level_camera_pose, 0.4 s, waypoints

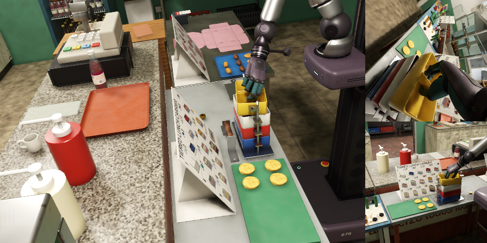R 167 667 1097, -41 91 3, -4 1 -100, 24, tips 15 27 125, 24 65 125, 6 65 125, -10 40 66, -21 39 59. Base. Camera 872, -7 56 82, 99 13 0
R542667524459591503496501400024t500500500i500500500m500500500r500500500l500500500 B500500500

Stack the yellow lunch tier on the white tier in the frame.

R542666525461592503491500400011t500509499i500495500m500496500
